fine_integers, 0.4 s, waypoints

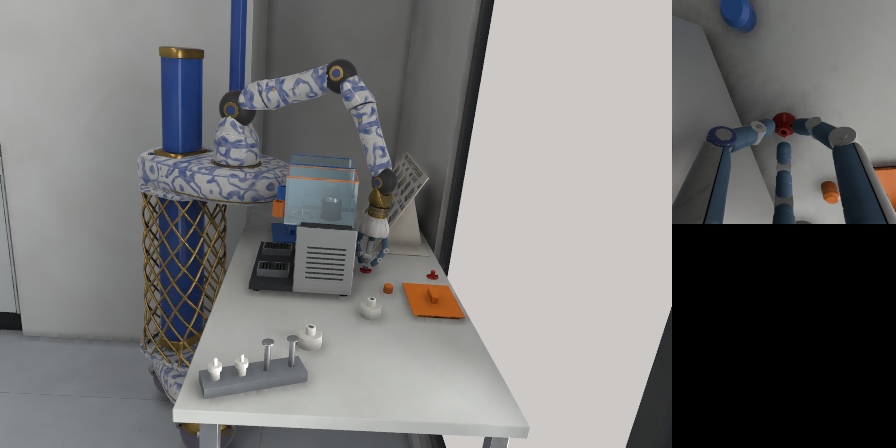R 528 27 751, -9 -2 -100, 97 -22 -8, 24, tips 0 -21 147, 17 10 147, -17 10 146. Base. Camera 1056 -1322 1349, -41 86 -32, 89 45 9
52774,2737,75076,-24218,-19286,1255,2447,0,-2065,14675,1749,983,14655,-1737,989,14610,0,0,0

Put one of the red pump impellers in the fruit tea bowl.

52731,2687,74486,-24226,-19303,1212,2381,0,-2005,14672,1666,937,14661,-1772,1000,14623,3,-9,0
